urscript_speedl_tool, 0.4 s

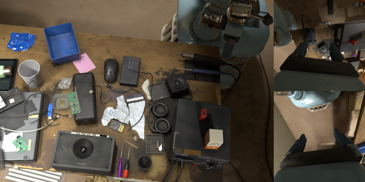R 161 798 1178, 0 100 0, -11 0 -99, 94. L 341 831 606, 9 99 -14, -41 -9 -91, 72. Camera 1092, 3 89 46, 100 -3 0

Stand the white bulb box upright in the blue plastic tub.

speedl(in_tool([0.000, 0.000, 0.000, 0.00, 0.00, 0.00]), a=5) # right
rq_move(0) # right
speedl(in_tool([0.026, 0.128, 0.033, -0.24, 0.24, 0.62]), a=5) # left
rq_move(60) # left
